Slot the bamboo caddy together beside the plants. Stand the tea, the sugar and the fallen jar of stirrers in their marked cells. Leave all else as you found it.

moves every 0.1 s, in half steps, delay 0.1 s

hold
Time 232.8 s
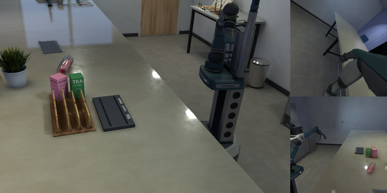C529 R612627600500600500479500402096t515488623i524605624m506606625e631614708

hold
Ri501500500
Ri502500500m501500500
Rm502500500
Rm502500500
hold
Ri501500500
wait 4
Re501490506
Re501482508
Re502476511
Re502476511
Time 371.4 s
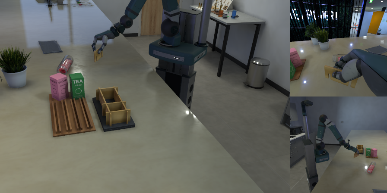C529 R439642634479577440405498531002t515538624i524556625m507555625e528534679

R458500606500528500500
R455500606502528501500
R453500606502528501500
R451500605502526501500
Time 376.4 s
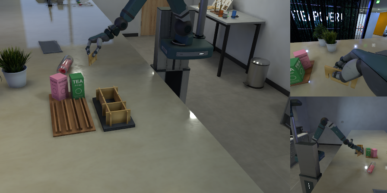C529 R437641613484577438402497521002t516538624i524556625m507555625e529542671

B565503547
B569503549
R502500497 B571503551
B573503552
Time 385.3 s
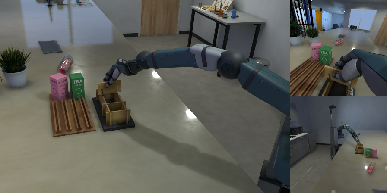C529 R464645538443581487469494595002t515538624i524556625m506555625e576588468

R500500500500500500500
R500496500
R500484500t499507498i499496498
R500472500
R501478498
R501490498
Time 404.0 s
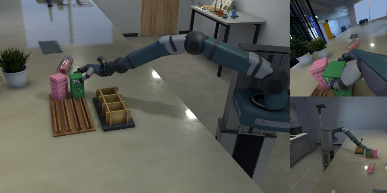C529 R425653562422551465459500591053t515512624i524580626m506580625e556590532

R528442503
R550438506500502500500
R567440509500504500500
R575448512500504500500
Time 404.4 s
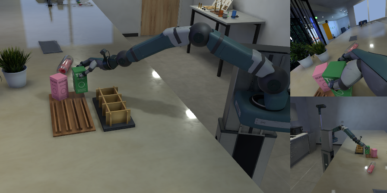C529 R430642563421551466460500592053t515512624i524580626m506580625e561580531

R578454512500506500500
R572460510
R559468508501504498500
R543476506
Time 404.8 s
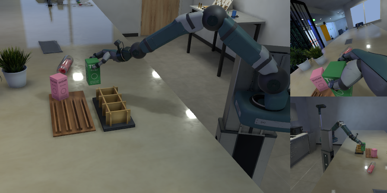C529 R446633566420551469464500593053t515512624i524580626m506580625e571563530

R520488502
R506496499
R500500500498500499500
R500500500
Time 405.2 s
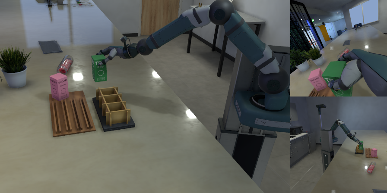C529 R452629566420552470465500594053t515512624i524580626m506580625e576559530

hold
B500500501
B500500509
B500500524
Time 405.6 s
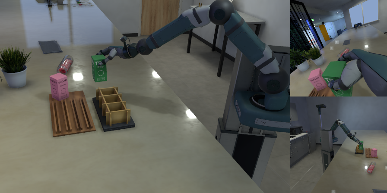C529 R452630566420552470465500594053t515512624i524580626m506580625e576558529

R500498497 B500500541
B500500555
R500500497 B500500565
R501500498 B500500570
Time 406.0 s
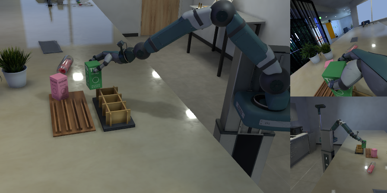C529 R448629542425552459453500588053t515512624i524580626m506580625e575558523

R501500498 B500500570
B500500565
B500500557
B500500544
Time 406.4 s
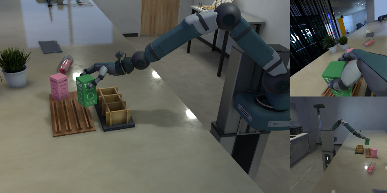C529 R448630504434552445436500577053t515512624i524580626m506580625e576558511

R500500503 B500500528
B501500511
R500498503 B509500505
R500498500 B523500509
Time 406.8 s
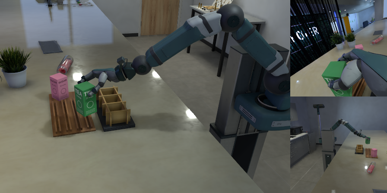C529 R449630491438552441431500572053t515512624i524580626m506580625e578558506

B538501517
B549501523
B557501526
B560501527
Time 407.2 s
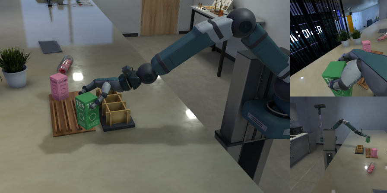C529 R456629466441552438427500569053t515512624i524580626m506580625e583558490

R501500498 B558502528
R501500498 B552501525
B543501519
B530500512
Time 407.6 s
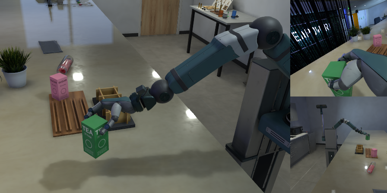C529 R470630427446552433422500563053t515512624i524580626m506580625e595559459

R499500504 B514500507
B504500496
B501500484
B504500468
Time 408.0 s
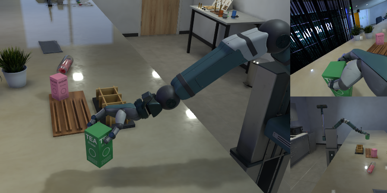C529 R471630424447552433422500563053t515512624i524580626m506580625e597559455

R502498497 B506500454
R500498500 B508500443
B510500434
B511500427
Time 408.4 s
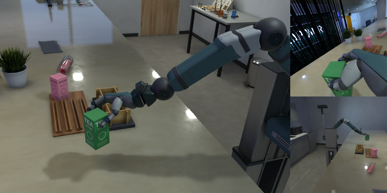C529 R466630451436552443433500575053t515512624i524580626m506580625e595559461

R501500498t502510499i500495499 B511499423
B511499422
B511499425
B510500430
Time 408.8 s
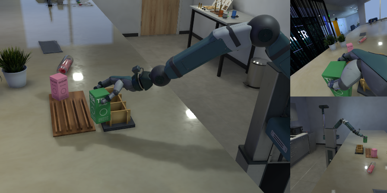C529 R465630485426552457449500586053t515512624i524580625m506580625e594559468

B509500437
B508500447
B506500459
R500498500 B504500473
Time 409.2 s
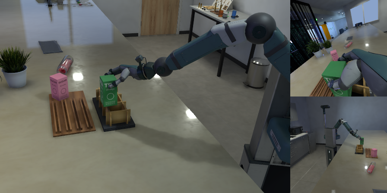C529 R470630513420552470465500594053t516512624i524580625m506580625e594559475

R501498498 B502500487
R500500497t500510500
hold
R500500500
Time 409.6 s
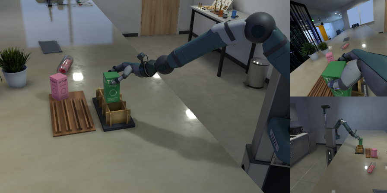C529 R472630519419552473468500595053t515512624i524580625m506580625e594558477

hold
hold
R513506489
R522514479499500502500
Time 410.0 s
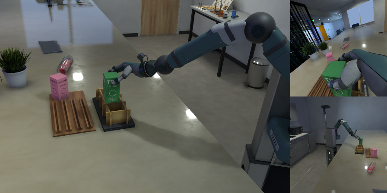C529 R472630518419552473468500595053t515512625i524579625m506580625e594558477

R526516477499500504500
R524514480
R514510488
R504504495500500500500
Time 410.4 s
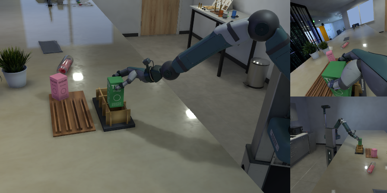C529 R477633514418550472468500595053t515512625i524579625m506580625e596556475

R501500498
hold
R500500500
R498504499500500497500
R498510499502498494500
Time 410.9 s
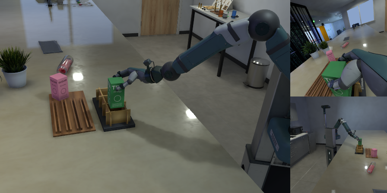C529 R477633514418550472468500595053t515512625i524579625m506580625e596556475

R500516500
R500520500
R500526500
R500532500
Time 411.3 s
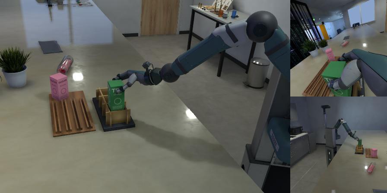C529 R477638514420552472467500594053t515512625i524579625m506580625e594558476

R500540500
R502548501
R502544501
R500536500
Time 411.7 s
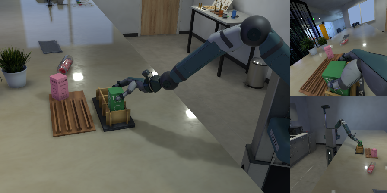C529 R477647514420552472467500594053t515512625i524579625m506580625e590562477

R500524500
R500516500
hold
R502502501
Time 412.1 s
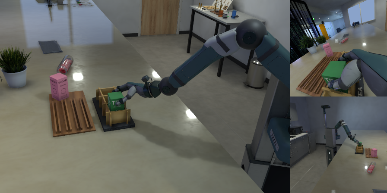C529 R477651514420552472467500594053t515512625i524579625m506580625e589564478

hold
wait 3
Rt500519497i499491499m500491498
hold
R501498498t500506500i500497500m500497500
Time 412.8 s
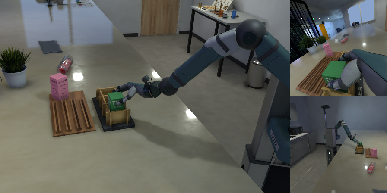C529 R477651514420552472467500594052t515512624i524579625m506579625e589565478

Rt500498500i500501500m500501500
Rt500496500i500504500m500503500
R500500500t501495500i500506500m500505500
Rt501493500i500508500m500509500
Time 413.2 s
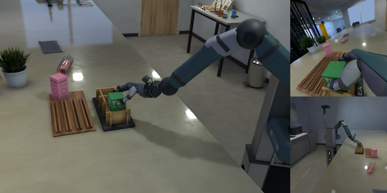C529 R477651514420552472467500594058t515509624i524582625m506582625e589564478

Rt500496500m500506500
Ri500503500
R500496500
R500476500
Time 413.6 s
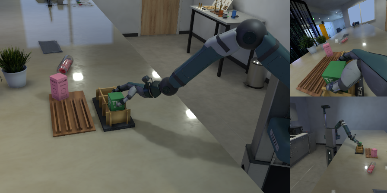C529 R477651514420552472467500594069t515505624i524589625m506588625e589564478

R500454500
R500444500
R500450500
R500470500
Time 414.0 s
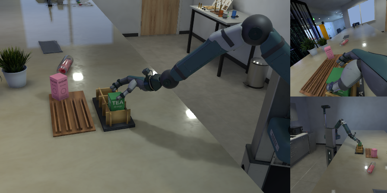C529 R477640514420552472467500594069t515505624i524589625m506588625e593559476

hold
hold
hold
R499474502504498498500t500496500i500504500m500504500
R498448503508496496500
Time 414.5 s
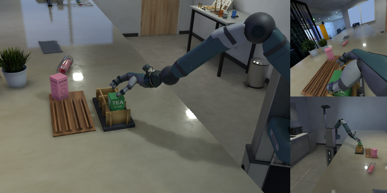C529 R477639514420553472467500594069t515505624i524589625m506589625e594558476

R495444506517492493500t500497500
R493460510527488487500
R490478510532484486500
R489492509532484486500
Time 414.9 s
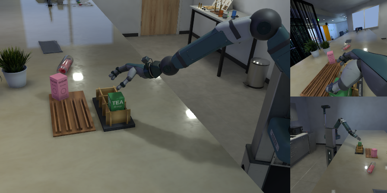C529 R476630515424560474461491592076t515501625i524592625m506592625e597555475

R490500510532484486500
R490500510532484486500
R490502510532484486500
R490502510533484485500
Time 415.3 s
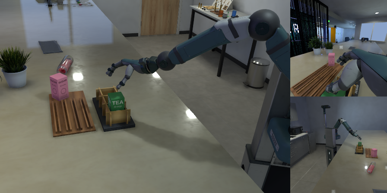C529 R474629518434573482449475582076t515501625i524592625m506592625e596556476

R490502510532484486500
R490504510531484485500
R490502510531484485500
R491502509532482486500
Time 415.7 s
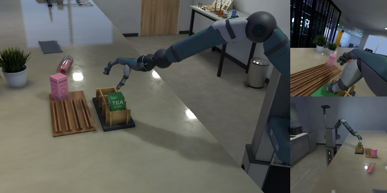C529 R473630520444582492437463568076t515501625i524592625m506592625e594558477

R491504509532482486500
R490504507532482486500
R490504507531482485500
R491502509531482485500
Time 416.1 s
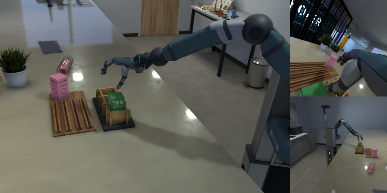C529 R471631523454589508423456547076t515501625i524592625m506592625e592561478

R491504509531482488500
R491506509531482488500
R490504510531482488500
R491504509531482485500
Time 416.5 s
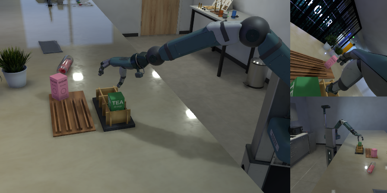C529 R469632525461589521415456529076t515501625i524592625m506592625e590563478

R491504509531482485500
R491506509531482488500
R491506509531482488500
R491506509531482485500
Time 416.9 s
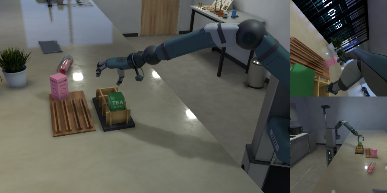C529 R467633528466586539408461505076t515501625i524592625m506592625e588566479

R491504509532482486500
R493506510531482488500
R493506510531482488500
R493508510531482485500
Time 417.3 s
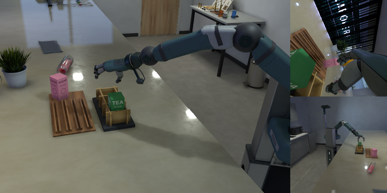C529 R466634530468580552405471487076t515501625i524592625m506592625e587568479

R491506509531482485500
R494508508531482488500
R494506508531482488500
R493506510529482487500
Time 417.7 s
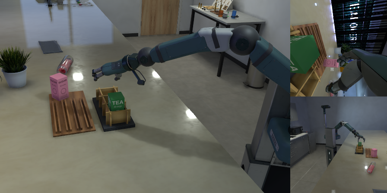C529 R464635532468570564406485469076t515501625i524592625m506592625e585570479

R494506508524486490500
R496506505517490493500
hold
R499498502503498500500
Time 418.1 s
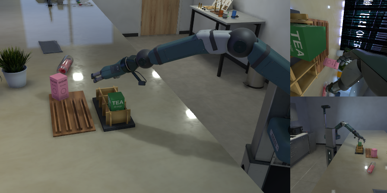C529 R463636534466560573409499458076t515501625i524592625m506592625e583573480

hold
hold
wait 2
R503500500
hold
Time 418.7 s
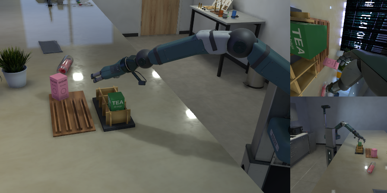C529 R463636535465559573410500457076t515501625i524592625m506592625e583573480

R502498501
hold
hold
hold
B499500502
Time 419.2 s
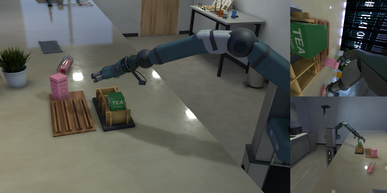C529 R463636535466559573409500457076t515501625i524592625m506592625e584572480

B495500510
B490500523
R500500500 B485500537
B480499548
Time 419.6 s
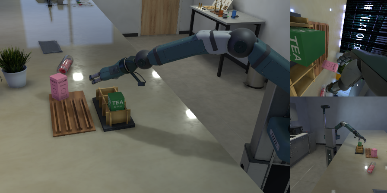C529 R461636529463559572411500454076t515501625i524592625m506592625e583572480

R500500497 B476499558
B473498565
R500500500 B470498571
R500500497 B467498576
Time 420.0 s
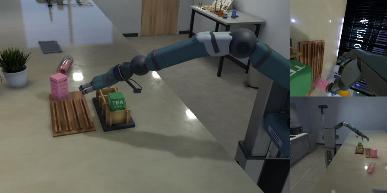C529 R453636501449559562423500437076t515501625i524592625m506592625e583572477

B466497579
B466497581
B467497579
B468498574
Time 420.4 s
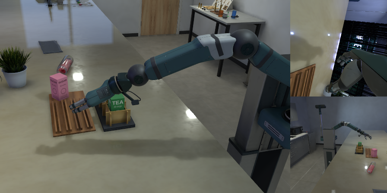C529 R451636468436559549440500420076t515501625i524592625m506592625e583572475

B470498570
B473498563
B476498556
R500500500 B481499544
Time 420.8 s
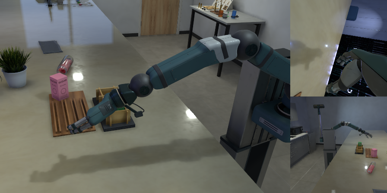C529 R455636443428559537454500411076t515501625i524592625m506592625e584572473

B486499533
B491499521
R501500498 B495499510
R499500502 B494499500
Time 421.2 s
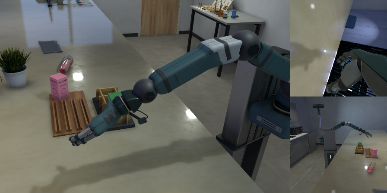C529 R458636432425559531462500408076t515501625i524592625m506592625e584572473

B486499493
B474500487
B463500480
B454501475
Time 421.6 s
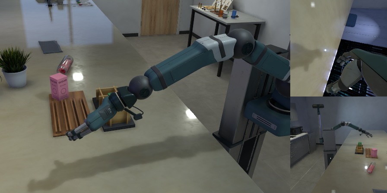C529 R450636445426559533459500409076t515501625i524592625m506592625e577573483

R500500503500500500500 B446501472
B439501469
B434502468
R498498503 B432502465
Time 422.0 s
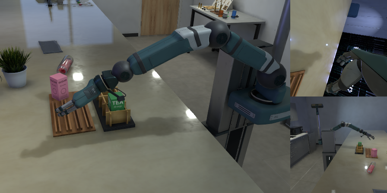C529 R435636476428559538453500412076t515501625i524592625m506592625e566572501

B431502466
B433502468
B436502468
B441502471
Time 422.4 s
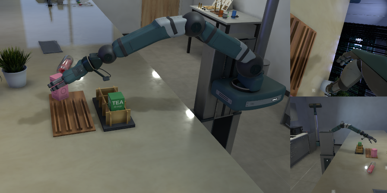C529 R417636521432559544445500416076t515501625i524592625m506592625e551573533

B448502475
B458501480
R502500497 B468501486
R502500494 B479501491
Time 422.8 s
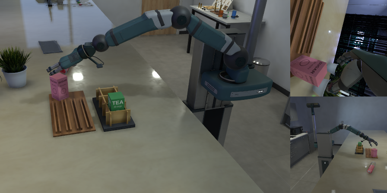C529 R407636554436559549439500420076t515501625i524592625m506592625e541573559

B490501495
hold
hold
hold
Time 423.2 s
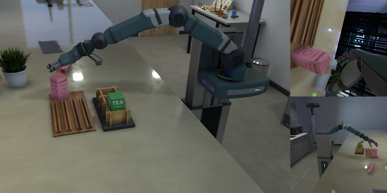C529 R406636560436559550438500421076t515501625i524592625m506592625e538573565

hold
R497522493500498500500 B500500500
R496546485
R496560485
